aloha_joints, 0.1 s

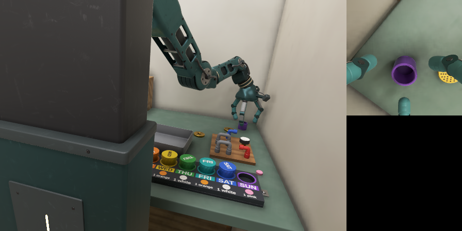R joints 29 41 62 -31 -72 -132, 551 -336 45, 3 -7 -100, -25 97 -7, 76, tips 0 -50 152, 39 23 151, -39 22 151. Torso joints 695. Base. Camera -356 -202 317, 93 19 -31, 23 -97 9
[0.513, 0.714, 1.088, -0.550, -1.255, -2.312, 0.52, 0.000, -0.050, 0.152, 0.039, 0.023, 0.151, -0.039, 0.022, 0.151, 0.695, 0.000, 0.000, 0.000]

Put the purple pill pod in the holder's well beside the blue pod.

[0.511, 0.712, 1.059, -0.569, -1.225, -2.282, 0.39, 0.000, -0.040, 0.146, 0.029, 0.017, 0.137, -0.028, 0.016, 0.136, 0.695, 0.000, 0.000, 0.000]
